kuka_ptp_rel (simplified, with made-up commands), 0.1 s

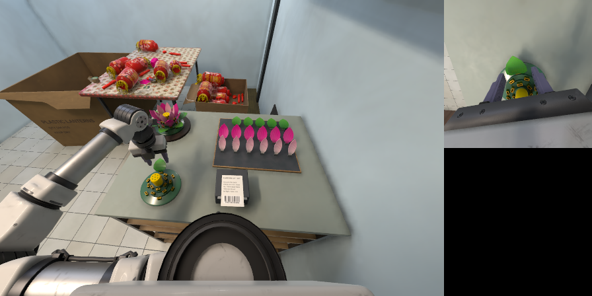R joints -97 91 84 120 88 92 145, 588 256 80, 5 2 -100, 21 -98 0, 55. Torso joints 581. Base. Head 0 50. Camera 247 0 568, 64 0 -77, 0 -100 0

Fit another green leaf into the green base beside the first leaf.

PTP_REL {A1 2.76, A2 1.09, A3 -0.45, A4 -0.68, A5 -1.06, A6 0.08, A7 -9.36}
